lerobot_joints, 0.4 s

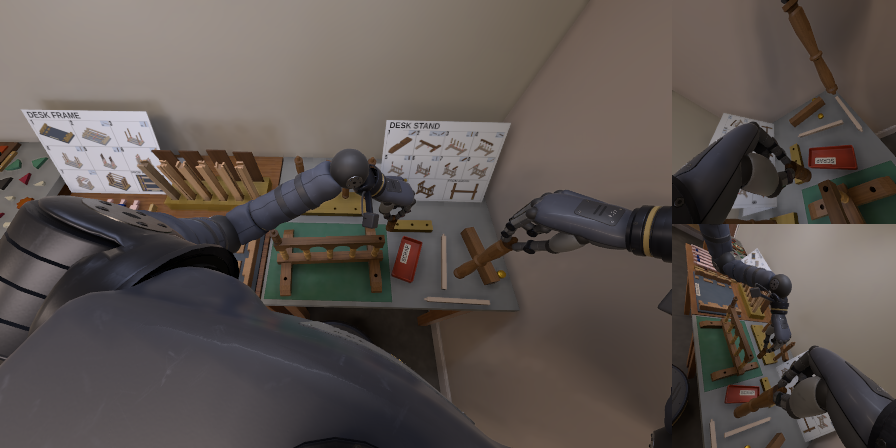R joints 26 41 -10 131 80 -94 -15, 397 -163 420, 4 9 -100, 36 93 9, 0, tips 15 38 124, 16 59 126, 7 44 67, -10 41 60, -21 40 54. L joints 20 25 -36 118 39 -74 -6, 450 41 263, 6 -7 -100, -59 81 -9, 0, tips 15 -36 124, 16 -57 125, 6 -45 62, -10 -43 56, -22 -42 51. Torso joints 912. Base. Head 27 62. Camera 107 30 801, 42 22 -88, 46 -89 0
{"right_j1.pos": 26.4, "right_j2.pos": 40.7, "right_j3.pos": -9.7, "right_j4.pos": 131.1, "right_j5.pos": 80.2, "right_j6.pos": -94.1, "right_j7.pos": -14.9, "right_grip.pos": 0, "right_thumb_x.pos": 15.0, "right_thumb_y.pos": 37.8, "right_thumb_z.pos": 124.5, "right_index_x.pos": 15.8, "right_index_y.pos": 58.9, "right_index_z.pos": 125.8, "right_middle_x.pos": 6.8, "right_middle_y.pos": 44.2, "right_middle_z.pos": 67.4, "right_ring_x.pos": -10.4, "right_ring_y.pos": 41.3, "right_ring_z.pos": 60.0, "right_little_x.pos": -21.4, "right_little_y.pos": 40.4, "right_little_z.pos": 54.3, "left_j1.pos": 19.8, "left_j2.pos": 24.5, "left_j3.pos": -36.1, "left_j4.pos": 117.5, "left_j5.pos": 38.7, "left_j6.pos": -73.7, "left_j7.pos": -6.0, "left_grip.pos": 0, "left_thumb_x.pos": 15.1, "left_thumb_y.pos": -36.5, "left_thumb_z.pos": 123.8, "left_index_x.pos": 16.0, "left_index_y.pos": -56.5, "left_index_z.pos": 125.1, "left_middle_x.pos": 6.4, "left_middle_y.pos": -45.2, "left_middle_z.pos": 62.3, "left_ring_x.pos": -10.0, "left_ring_y.pos": -43.3, "left_ring_z.pos": 55.5, "left_little_x.pos": -21.9, "left_little_y.pos": -42.0, "left_little_z.pos": 50.8, "t1.pos": 912.2, "forward.pos": 0.0, "left.pos": 0.0, "turn_left.pos": 0.0, "pan.pos": 27.3, "tilt.pos": 62.0}

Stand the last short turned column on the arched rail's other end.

{"right_j1.pos": 26.5, "right_j2.pos": 40.7, "right_j3.pos": -9.7, "right_j4.pos": 131.1, "right_j5.pos": 80.2, "right_j6.pos": -94.1, "right_j7.pos": -14.9, "right_grip.pos": 0, "right_thumb_x.pos": 15.2, "right_thumb_y.pos": 42.4, "right_thumb_z.pos": 123.5, "right_index_x.pos": 16.5, "right_index_y.pos": 54.0, "right_index_z.pos": 124.5, "right_middle_x.pos": 6.8, "right_middle_y.pos": 44.2, "right_middle_z.pos": 67.5, "right_ring_x.pos": -10.6, "right_ring_y.pos": 41.7, "right_ring_z.pos": 59.1, "right_little_x.pos": -20.8, "right_little_y.pos": 40.4, "right_little_z.pos": 54.5, "left_j1.pos": 15.9, "left_j2.pos": 27.3, "left_j3.pos": -35.8, "left_j4.pos": 122.2, "left_j5.pos": 38.2, "left_j6.pos": -73.4, "left_j7.pos": -4.9, "left_grip.pos": 0, "left_thumb_x.pos": 16.1, "left_thumb_y.pos": -44.5, "left_thumb_z.pos": 121.2, "left_index_x.pos": 17.5, "left_index_y.pos": -49.6, "left_index_z.pos": 122.6, "left_middle_x.pos": 6.4, "left_middle_y.pos": -45.1, "left_middle_z.pos": 62.2, "left_ring_x.pos": -9.9, "left_ring_y.pos": -42.8, "left_ring_z.pos": 55.7, "left_little_x.pos": -21.5, "left_little_y.pos": -42.0, "left_little_z.pos": 50.8, "t1.pos": 912.3, "forward.pos": 0.0, "left.pos": 0.0, "turn_left.pos": 0.0, "pan.pos": 27.3, "tilt.pos": 62.0}
